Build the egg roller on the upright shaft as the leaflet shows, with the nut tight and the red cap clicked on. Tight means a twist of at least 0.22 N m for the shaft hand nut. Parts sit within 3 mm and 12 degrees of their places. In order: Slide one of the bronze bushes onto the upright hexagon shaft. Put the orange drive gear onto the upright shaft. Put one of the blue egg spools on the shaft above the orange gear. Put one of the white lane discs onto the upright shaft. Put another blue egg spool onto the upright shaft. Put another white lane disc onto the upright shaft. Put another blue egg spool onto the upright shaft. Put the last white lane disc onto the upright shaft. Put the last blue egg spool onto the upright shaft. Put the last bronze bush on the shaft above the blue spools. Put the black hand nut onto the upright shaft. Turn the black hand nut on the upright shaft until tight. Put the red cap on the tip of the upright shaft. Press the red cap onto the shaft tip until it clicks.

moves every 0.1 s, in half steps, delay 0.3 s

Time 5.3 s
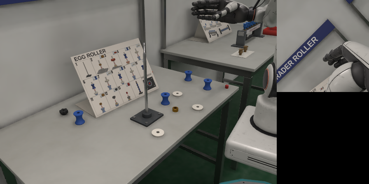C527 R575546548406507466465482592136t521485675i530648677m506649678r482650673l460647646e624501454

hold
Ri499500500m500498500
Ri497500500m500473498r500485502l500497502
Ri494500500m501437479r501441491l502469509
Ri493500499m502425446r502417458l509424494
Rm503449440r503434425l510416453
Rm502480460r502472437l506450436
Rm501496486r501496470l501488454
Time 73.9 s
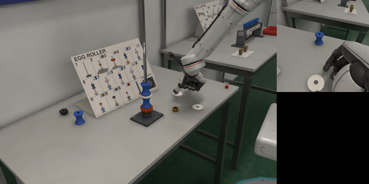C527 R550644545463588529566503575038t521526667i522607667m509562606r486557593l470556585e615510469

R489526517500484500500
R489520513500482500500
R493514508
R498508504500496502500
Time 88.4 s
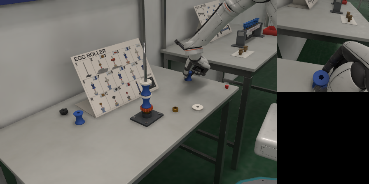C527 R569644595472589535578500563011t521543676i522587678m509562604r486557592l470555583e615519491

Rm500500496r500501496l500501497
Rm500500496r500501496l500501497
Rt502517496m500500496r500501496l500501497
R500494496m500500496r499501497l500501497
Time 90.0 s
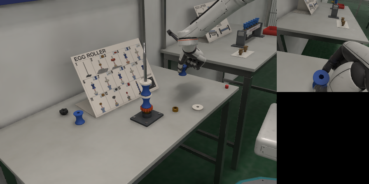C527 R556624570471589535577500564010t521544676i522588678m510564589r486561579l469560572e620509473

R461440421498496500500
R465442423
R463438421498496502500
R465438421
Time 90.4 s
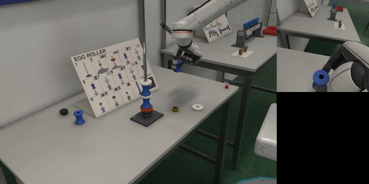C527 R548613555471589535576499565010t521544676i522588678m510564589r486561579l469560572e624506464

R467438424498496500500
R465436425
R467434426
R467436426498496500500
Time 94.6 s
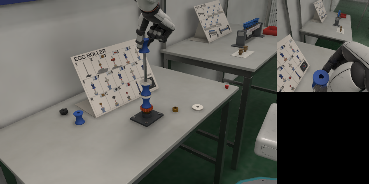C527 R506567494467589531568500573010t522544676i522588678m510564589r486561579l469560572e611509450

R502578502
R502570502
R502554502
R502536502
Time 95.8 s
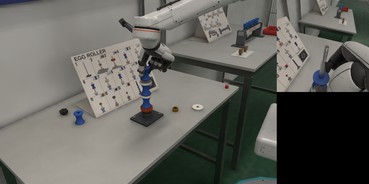C527 R506597494467589531568500573010t521544676i522588678m510564589r486561579l469560572e607512449

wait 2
Rt503515496i502487496
Rt502500501i500505502m500499503r500500501
Rt500472504i499525504m500497505r500498503l501499502
Rt498451502i498545502m499496509r500498505l501497504
Rt500452498i499543498m499502510r500498507l501497508
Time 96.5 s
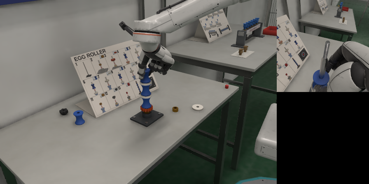C527 R506599494467589531568500573011t521544676i522588678m510564589r486561579l469560572e607512449

Ri501533494m499502511l501496507
Rt500486497i501516496m500501507
Rt500492498r500500503l500500503
Rl501500502
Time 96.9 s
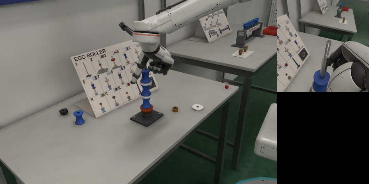C527 R506599495467589531568500573083t522494678i521635680m509562600r486558586l469556579e606512450

Rr500500503l501501502
Rr500500503l500501502
R504498500t500501501i500494502r500499503
R519504491500502500500t500506502i500487502l500500501
R541510481498506500500t500511501i500484501
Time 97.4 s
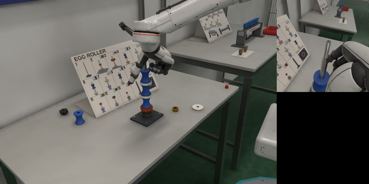C527 R506599494467589531568500573100t522484675i521648676m509562605r486558590l470555583e606512449

R567524481498508500500t500511501i500489500
R583540490496510498500t500511500i500491499
R590552496496512498500i500489500
R592556502496510498500t499505499i500488500
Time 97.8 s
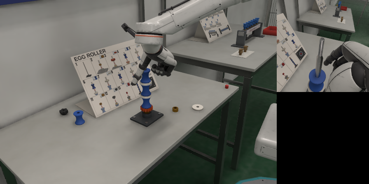C527 R510600492468589531570500571087t522489676i521634679m509562605r486557593l469555585e609511449

R589556512496506496500t499509500i500487498
R589558524496506496500t500511500i500488491
R584558532494504498500t500510499i500495495
R582560536t500510500i500497493
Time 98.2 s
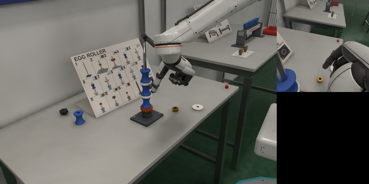C527 R529611491470590532575501566068t522501677i521620678m509562605r486557593l470555585e618507449

R582560536496498496500t500509498
R580560536496496496500t500510491
R574558533496496498500t501506496i500498499
R566554531498494498500t500496503i500500499
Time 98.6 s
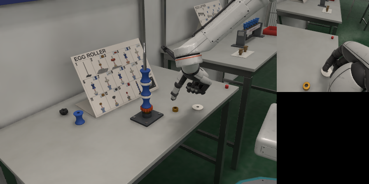C527 R546623497472591530576502565051t521513676i521609671m509562605r486557593l470555585e625504451

R552546526498494496500t500497504i500501500
R535534520t500503494
R517520513500498498500t500509495i500496500m500500499l501500499
Rt499501497i499500500m500500501l501500500
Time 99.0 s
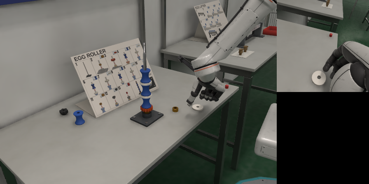C527 R564639505472592526573503568041t522522673i522606667m509562605r486557593l470555585e629503453

R502498500t499500497i500501501m500500501
Rt500498497i500502500
hold
R495510508500506500500t500500498
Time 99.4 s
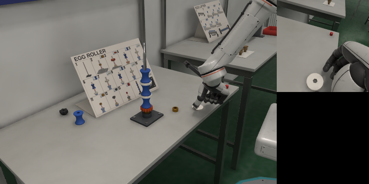C527 R569644508472593525572503570036t522527670i521605667m509562605r486557593l470555585e628504454

R491524515500514500500
R489526517500516500500
R491522515500516500500
R495514512500512500500
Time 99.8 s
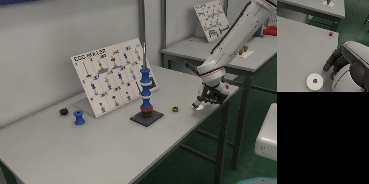C527 R569645508473593526573503568038t522525667i521607667m509562606r486557593l470555585e626504455

R498510506
R498506502
R498504502500498502500i500501501
hold
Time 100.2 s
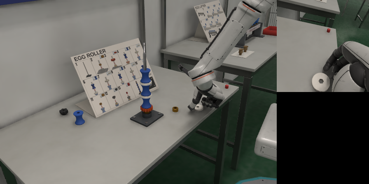C527 R567650512477593529581502559037t522526665i521606667m509562606r486557593l470555585e617508458

Ri500501501
Rt500501499i500500499
Rt502505491i502496491
R498502502i502495491
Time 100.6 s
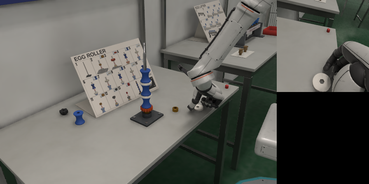C527 R567650512477593529581502559037t521526665i521606666m509562606r486557593l470555585e616508458

R500500502t501504492i501496493
R500502502t501503497i501495498
R502506500t500503499
R502506500t500503500i500495500
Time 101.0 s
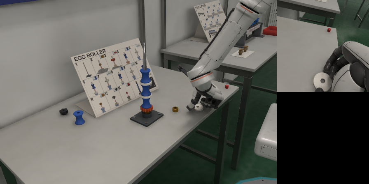C527 R566650512476593529581502559030t523531657i523602657m509562606r486557593l470555585e616508458

Rt499499502i500499500
Rt500503501i501496499m500500498r500500499l500501498
Rt500507499i501493498m500499495r500500496l500500496
Ri501494498l501500496
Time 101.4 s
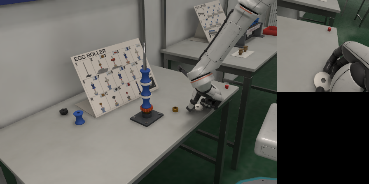C527 R566651512476593529581502559026t523532656i524598657m509562606r486557593l470555585e615508458

Rt501508497i501493498m500500495r500500496l501501496
Rt501509496i501492497m500500495r500500496l501501496
Ri501491497m500500496r500500496
Rm500500496r499501496l500501497
R500502500m500500496r499501496l500501497
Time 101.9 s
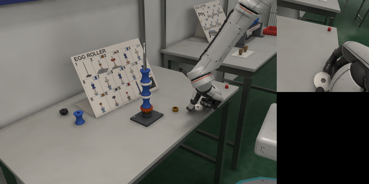C527 R566651512476593529581503559026t523533656i524597656m509561600r486557589l470556580e615508458

R500502498m500500496r500501496l500501497
Rm500501496r500501497l500501497
hold
Rt501510497m500502498r499502498l500501498
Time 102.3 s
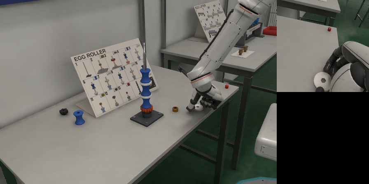C527 R566652512476593529581502559026t523532656i524597656m509562594r486558584l470557576e615508458

hold
hold
R500496500
R498488500
R494478498500496500500
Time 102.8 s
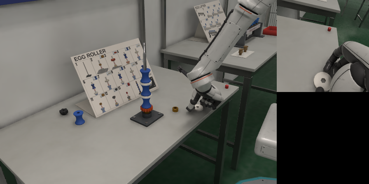C527 R566652512476593529581502559027t523532656i524597656m509564590r486560580l469559572e615508458

R490468495500492500500
R482456495500486500500
R474442492500480500500
R465426488500474500500
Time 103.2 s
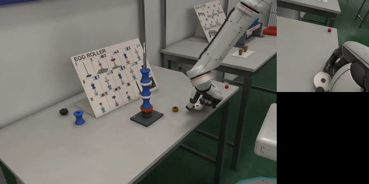C527 R565649512476593528580502560027t523532656i524597656m509564590r486560580l469559572e617508457

R459414487500470502500
R455410487500468502500
R457414487500470500500i501492497m500500499r500502499
R455414487502472500500
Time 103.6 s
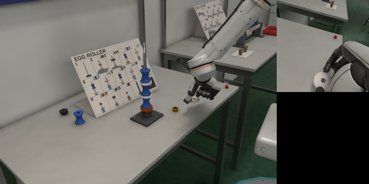C527 R559637510472593524570502571027t523532656i524597656m509564590r486560580l469559572e627504454

R455414487502472502500
R453410485500472502500
R455410485500472500500
R455412487500474500500
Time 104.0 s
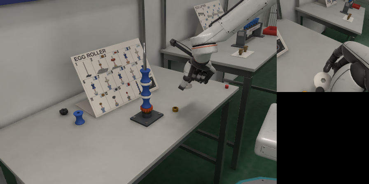C527 R549618506467593517552502586027t523532656i524597656m509564589r486561579l469559572e641501451

R457414487500476502500
R457414487500476502500
R457414487500476502500
R455412485500476502500
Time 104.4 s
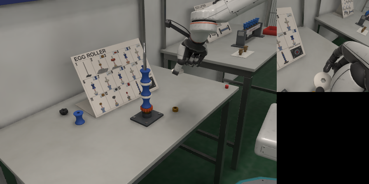C527 R540600503465593511534502594027t523532656i524597656m509564589r486561579l469559572e649501450

R457412485500478502500
R461422487500480502500
R467434490500484502500
R470446492500490502500
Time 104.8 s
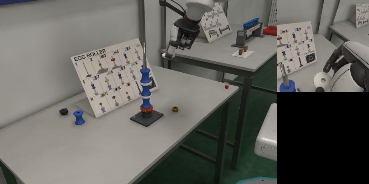C527 R528579498463593503514502599027t523532656i524597656m509564589r486561579l469559572e652501450

R480464495498496502500
R490484497
hold
R502498502
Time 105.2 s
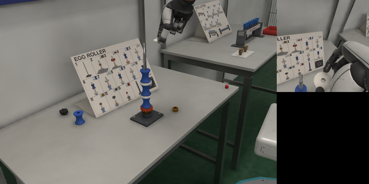C527 R520564495463593499503502600027t523532656i524597656m509564589r486561579l469559572e650501450

hold
R494498502
R466498502
R442500504
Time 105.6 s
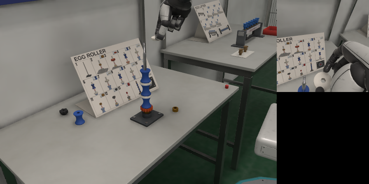C527 R518562495463593498502503600027t523532656i524597656m509564589r486561579l469559572e649501450

R442506504
R458506503
R478506500502498502500
R492508499
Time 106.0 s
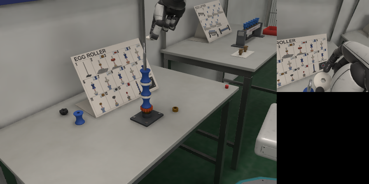C527 R511562495463593498502503600027t524532656i524597656m509564589r486561579l469559572e642501451

R500514500
R502520500
R502526500
R504528500
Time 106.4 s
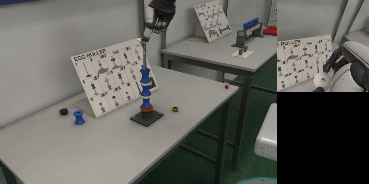C527 R505564496463593498501502600027t524532656i524597656m509564589r486561579l469559572e635502452

R504530502
R502528502
R502530500
R502532500
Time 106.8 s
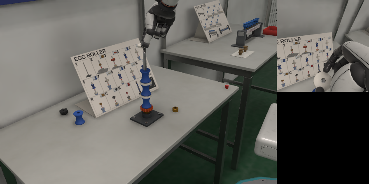C527 R505570495463593498501502600027t523532656i524597656m509564589r486561579l469559572e635502452

R504546500
R502556502
R502560502
R502554502
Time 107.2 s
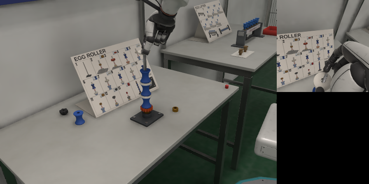C527 R505577495462593498501502600027t523532656i524597656m509564589r486561579l469559572e634502452

R502542502
R502528502
R502516502
R502508502
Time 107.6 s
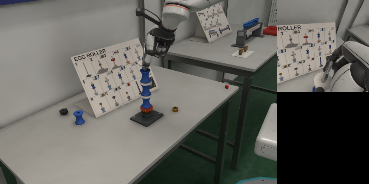C527 R505589495462593498501502600027t523532656i524597656m509564589r486561579l469559572e632503452

hold
hold
Rt500507498i500495499
Rt500502500i500499500
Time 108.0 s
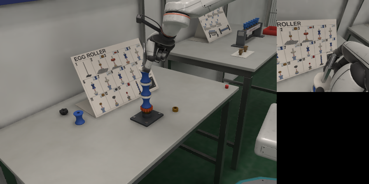C527 R505594495462593499501502600027t523532656i524597656m509564589r486561579l469559572e631503452

R502500502t500499501i500501500
R506500502t499499503i500502500
R528496498498502500500t500498504i500503500
R555492492t499498505i499503500
R581488489500502500500t498494511i498505508m500499504r500499502l500499502
R597488491t496497507m500498509r500495505l501497507
R598492501t497500501i499504507m500497511r500499507l501498505
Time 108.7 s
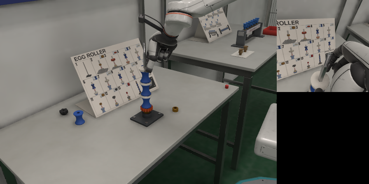C527 R507594495463593498502503600030t523530659i524599656m509564589r486561579l469559572e633502452

R588498508t499501498i500503504m500499510r500499505l501497505
R568498509500498498500m500501507r500502506l501499506
R548498505t502499500i500501501m500501504
R526498504t501499500r500500503l500501504
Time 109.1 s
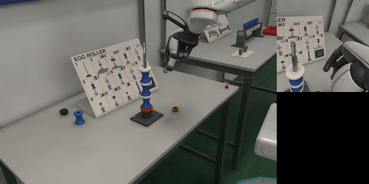C527 R529592494462592499503502600035t520527666i522605665m509561599r486559585l469556578e652501450

R508498501m500500501r500499502l500500502
hold
Rr500499502
hold
